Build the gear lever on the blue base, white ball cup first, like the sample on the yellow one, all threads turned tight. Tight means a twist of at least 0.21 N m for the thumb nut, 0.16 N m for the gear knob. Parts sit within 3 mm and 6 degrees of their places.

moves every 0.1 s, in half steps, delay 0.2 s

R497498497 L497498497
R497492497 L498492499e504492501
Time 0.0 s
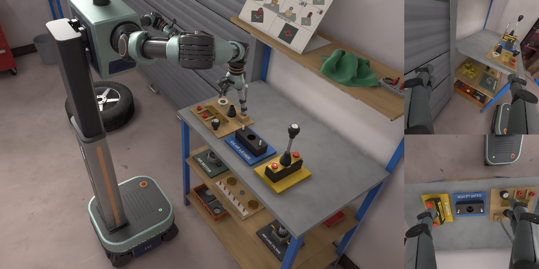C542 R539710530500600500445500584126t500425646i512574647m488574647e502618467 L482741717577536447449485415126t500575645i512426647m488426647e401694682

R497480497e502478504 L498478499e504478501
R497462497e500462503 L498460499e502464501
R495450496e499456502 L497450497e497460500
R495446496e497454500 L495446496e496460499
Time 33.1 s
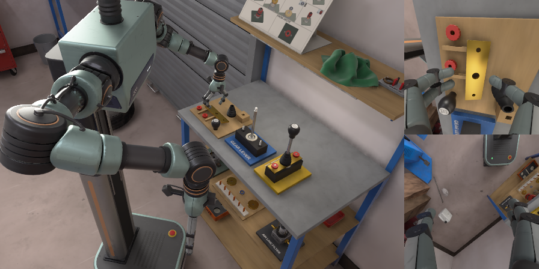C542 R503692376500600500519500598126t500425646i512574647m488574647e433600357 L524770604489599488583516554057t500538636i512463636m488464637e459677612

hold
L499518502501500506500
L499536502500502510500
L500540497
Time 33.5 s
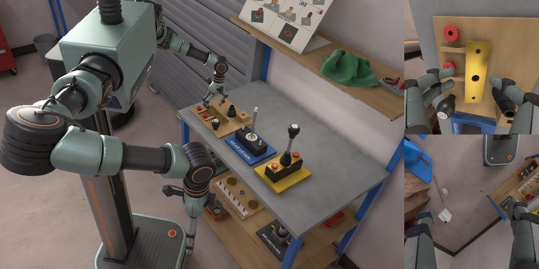C542 R503692375500600500519500598126t500425646i512574647m488574647e433600357 L524773605489599488583516554057t500538636i512463636m488464637e459679610

L498536499
L499532502500500500500
L497526500
hold
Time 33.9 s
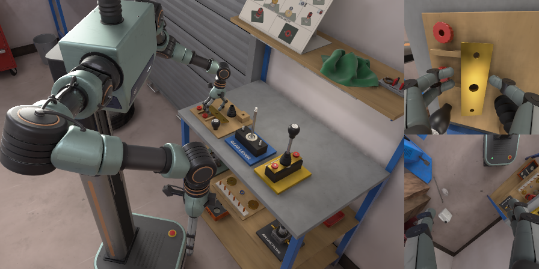C542 R503692375500600500519500598126t500425646i512574647m488574647e433600357 L524781604484598488583520553057t500537635i512463636m488464637e463686603

L491516498t500504503
Lt500504504
Lt500505505
Lt500502502i500504494m500504494
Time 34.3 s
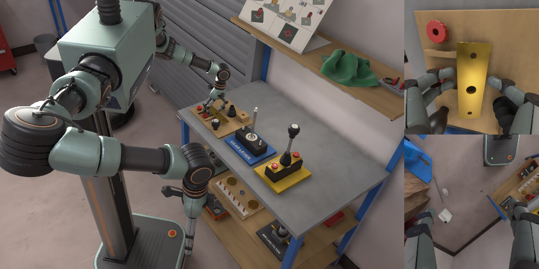C542 R502692375500600500519500598126t500425646i512574647m488574647e433600357 L525782605486598489583518553054t500535632i512463636m488464637e464687602

L490512497t500497498i500505494m500505494
Lt500497497i500505495
Li500505498m500504498
Li500504500m500504500
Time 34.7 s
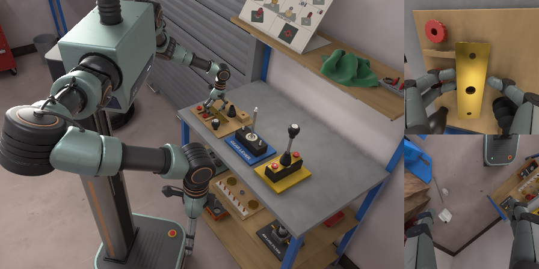C542 R503692375500600500519500598126t500425646i512574647m488574647e433600357 L525783605486598489583518553049t500534631i512468632m488468632e464687602

Lt500498501i500501500m500499500
Lt500497501i500499500
Lt500496501
Lt500498501i500501500m500501500
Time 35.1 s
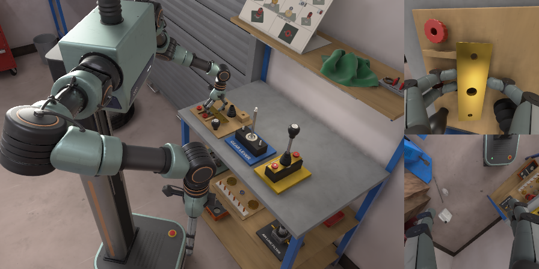C542 R503692375500600500519500598126t500425646i512574647m488574647e433600357 L525783605485598488583519553046t500533629i512470631m488469631e464688601

Lt500495500i500504499m500504499
hold
L491500498t500495500
L491494498
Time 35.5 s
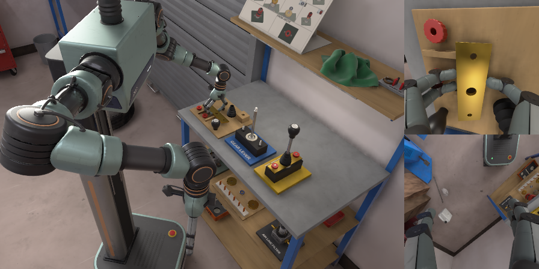C542 R503692375500600500519500598126t500425646i512574647m488574647e433600357 L525783605485598488583519553045t500532629i512469631m488469631e464688601

L493488499
L497480500
L498476499t500495498i500504499m500503499
L497476500t500495498m500503499
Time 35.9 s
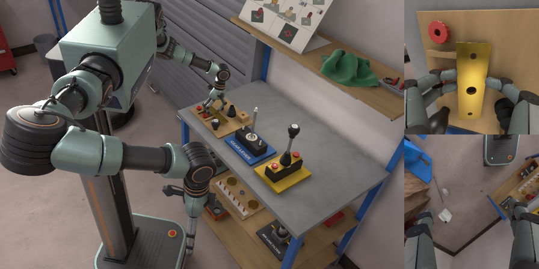C542 R503692375500600500519500598126t500425646i512574647m488574647e433600357 L524782604484598488583520553043t500530630i512470631m488470631e464687602

L497484500t500496499i500503499m500503499
Lt500500501i500502501m500502501
Lt500499501i500504501m500504501
Lt500498501i500504501m500504501
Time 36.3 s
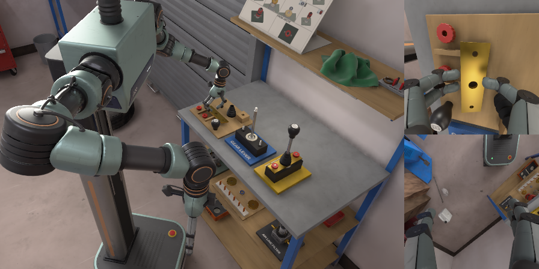C542 R503692375500600500519500598126t500425646i512574647m488574647e433600357 L524778604484598488583520553034t500525628i512474630m488473629e462685605

Li500505500m500505500
Lt500497500i500505500m500505500
Lt500497500i500505500m500505500
Lt500497500i500505500m500505500
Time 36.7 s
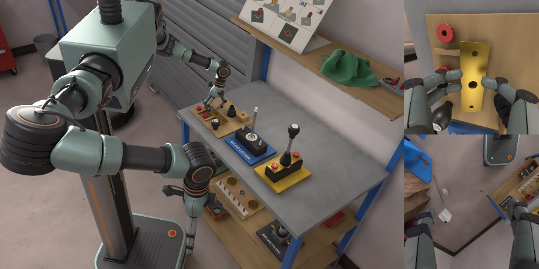C542 R503692375500600500519500598126t500425646i512574647m488574647e433600357 L524778604484598488583520553028t500523629i512479631m488478630e463685605

Lt500497500i500505500m500505500
Lt500497500i500505500m500505500
Lt500497500i500505500m500505500
Lt500496500i500505500m500505500
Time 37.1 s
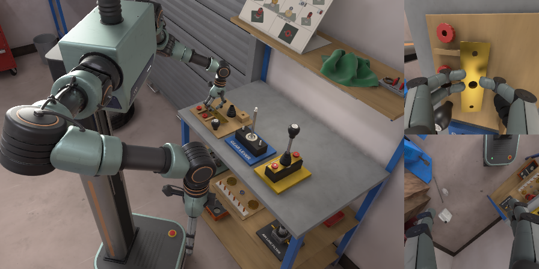C542 R503692375500600500519500598126t500425646i512574647m488574647e433600357 L524778604484598488583520553020t500520629i512483631m488483630e463685605

Lt500496500i500505500m500505500
Lt500496500i500505500m500505500
Lt500496500i500505500m500505500
Lt500496500i500505500m500505500
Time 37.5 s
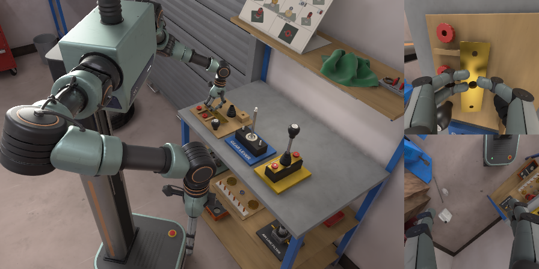C542 R503692375500600500519500598126t500425646i512574647m488574647e433600357 L524778604484598488583520553010t500516630i512490631m488489631e463685605

Lt500495500i500504500m500505500
L498496499503492500500t500495500
L503490497507466501500t500495500
L503490497509460502500t500495500
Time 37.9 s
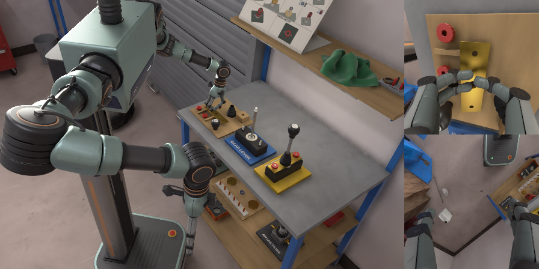C542 R503692375500600500519500598126t500425646i512574647m488574647e433600357 L524778604484598488582520553000t500511630i512495631m488494631e463685605

Lt500496497i500504498m500504498
L498498499t500491493i500509495m500508495
Lt500486489i500513492m500512492
L500496500503490500500t500490494i500508496m500508496
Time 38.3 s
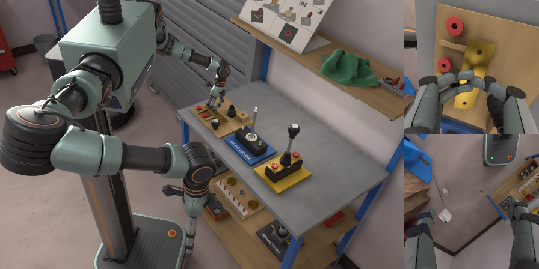C542 R503692375500600500519500598126t500425646i512574647m488574647e433600357 L525777604486598489570518569000t500507630i512496631m488496630e462684605

L503492497509466502500t500510510i500489509m500490509
L504486495513442506500t500538518i500461518m500463519
L508484494515424510500t500548517i500451518m500446517
L509484495517414514500t500543509i500456510m500456510
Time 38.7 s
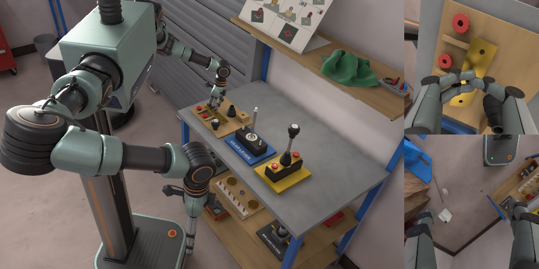C542 R503692375500600500519500598126t500425646i512574647m488574647e433600357 L525776603486599491558515580000t500507632i512496633m488496633e462684605

L508484494516412515500t500526502i500471501m500470501
L508484494512412517500
L508486496508414519500t500506500
L507486498506422518500
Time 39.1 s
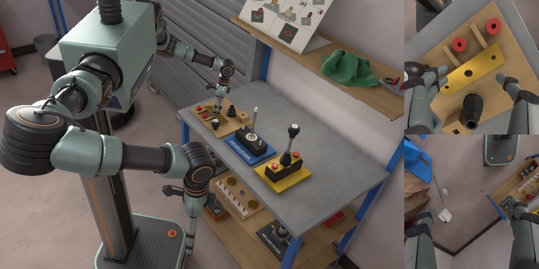C542 R503692375500600500519500598126t500425646i512574647m488574647e433600357 L527773602482598493507508599087t500553646i512449648m488448648e464685604

L505488497503438515500
L503490497501460511500
hold
L498496499500496500500
